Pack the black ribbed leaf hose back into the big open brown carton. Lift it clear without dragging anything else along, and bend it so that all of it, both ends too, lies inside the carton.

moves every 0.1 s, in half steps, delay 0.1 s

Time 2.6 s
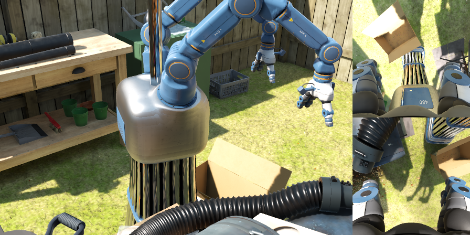C528 R624656547500600500469500595115t500428616i515570617m485570617e557563553 L605667664500600500531500405114t500572616i515429617m485429617e543567674

hold
R500504500 L498504500
R498516500e500518500 L498516500e500518500
R498532500e498534500 L500532500e498534500
R500544500e500544500 L500544500e502544500
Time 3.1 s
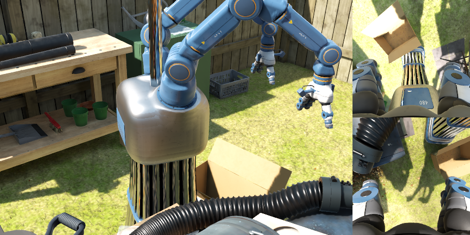C528 R624660547500600500469500595115t500428616i515570617m485570617e558567553 L604672664500600500531500405114t500572616i515429617m485429617e543571674

R500552500e504544499 L500552500e504546499
R500546500e502542500 L500546500e502544498
R500538500e500540500 L498540500e500540500
R498538500e500540500 L498538500e500538500
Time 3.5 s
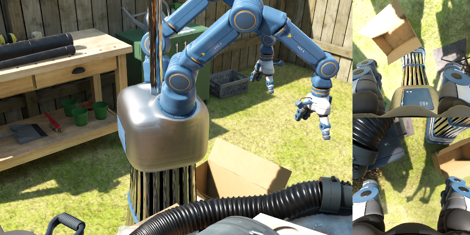C528 R624670547500600500469500595115t500428616i515570617m485570617e558576553 L605682664500600500531500405114t500572616i515429617m485429617e544581674

R498538500e500538500 L498538500e500540500
R500534500e498538500 L500534500e498538502
R500524500e494536501 L500524500e494534501
R500510500 L500510500
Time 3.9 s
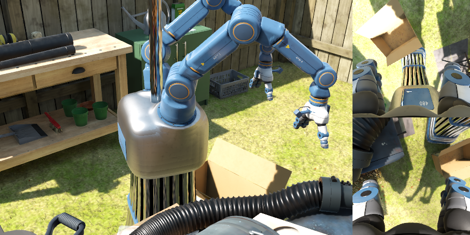C528 R624678547500600500469500595115t500428616i515570617m485570617e558585553 L605690664500600500531500405114t500572616i515429617m485429617e543589674

R498500500
hold
hold
hold
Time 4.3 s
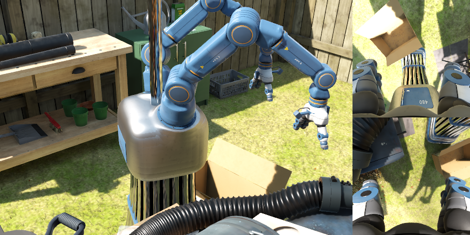C528 R624678547500600500469500595115t500428616i515570617m485570617e557585553 L605690664500600500531500405114t500572616i515429617m485429617e543589674

R493494493500502500500 L499500494500504500500
R483484483500506500500 L499500484500510500500
R471472469500510500500 L497498469500518500500
R461460457500514500500 L499496459500524500500
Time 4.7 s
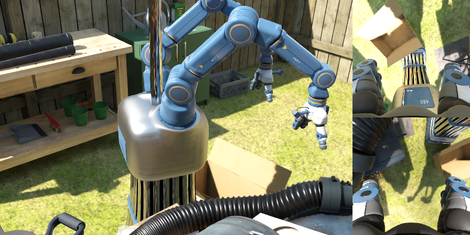C528 R621675543500600500473500596115t500428616i515570617m485570617e554583552 L605690660500600500523500403114t500572616i515429617m485429617e543589673

R449450445500518500500 L499496449500530500500
R442444437500520500500 L500494441500534500500
R442442435500520500500 L500494439500536500500
R442440435500520502500 L500494441500536500500
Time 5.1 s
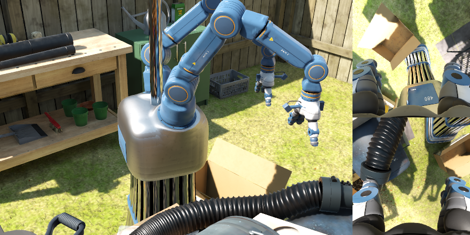C528 R610664532500600500486500599115t500428616i515570617m485570617e544578551 L605689650500600500502500400114t500572616i515429617m485429617e544590670

R442440435500520502500 L500496439500536500500
R442442435500520500500 L500496439500538500500
R440442435500522500500 L500494441500536500500
R440440435500522500500 L498494439498536500500
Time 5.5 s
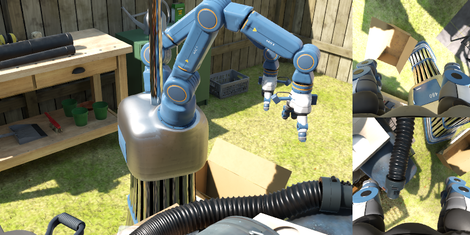C528 R596649516500600500504500600115t500428616i515570617m485570617e530573551 L605687635500600501470500405114t500572616i515429617m485429617e546592663

R440442435500520500500 L500496439498536500500
R439446439500520502500 L500496441500536500500
R433456444500522502500 L500494441500536500500
R424464448500524500500 L500494441500536500500
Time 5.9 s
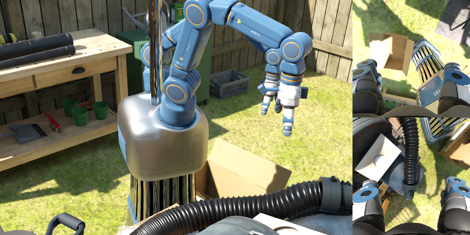C528 R584639504500600500518500598115t500428616i515570617m485570617e525571552 L605687623500600500448500415114t500572616i515429617m485429617e547594659

R412472455500526500500 L498496441498536498500
R405482459500526502500 L496496440498536498500
R403486461500526502500 L492498442498536498500e507514483
R405488463500526500500 L486500441496536497500
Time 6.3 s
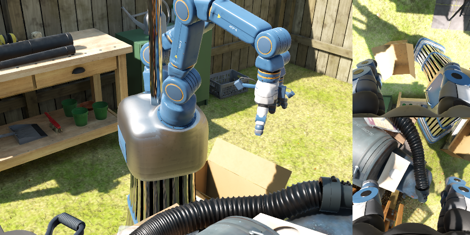C528 R561633493500600500539500592115t500428616i515570617m485570617e515569554 L603686608501600499424500436114t500572616i515429617m485429617e549598652

R403488463500528500500 L481500444493534495500
R401488463500528500500 L477500443491534492500
R401488463500526500500 L473502443493534493500
R402488465500526502500 L473502445493534495500
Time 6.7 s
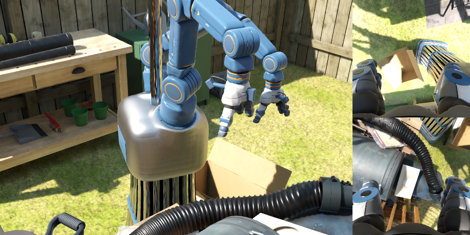C528 R539630485501600500558499582115t500428616i515570617m485570617e511568556 L599686595505600494409501458114t500572616i515429617m485429617e548598649

R402488467500528502500 L473502445491536494500
R403490473500528500500 L475504445491536492500
R401492483500528500500 L475504445491534492500
R399496495500526502500 L473502445491534494500
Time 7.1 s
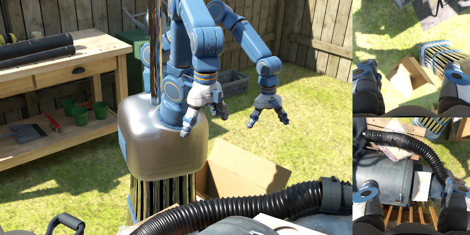C528 R520628479500600500572499569115t500428616i515570617m485570617e510568556 L593687584506599487402504481114t500572616i515429617m485429617e548598647

R399496509500526502500 L473502445491534494500
R397498519500528500500e489494516 L473502443491534492500
R397500523500528500500e494496513 L473502445493536493500
R399500523500526502500 L475502445493536493500
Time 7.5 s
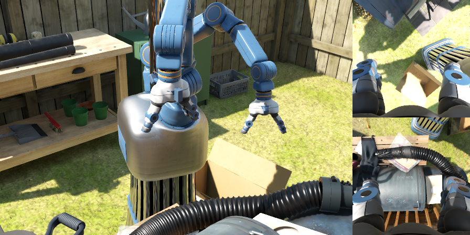C528 R494628483500600500586500550115t500428616i515570617m485570617e508567558 L587687570507597478401509511114t500572616i515429617m485429617e548600642

R399500523500526502500 L473504445491534492500
R399500523500528500500 L471504446491534492500
R399500523500528500500 L468510450491534490500
R399500521500528500500 L464514451492532488500
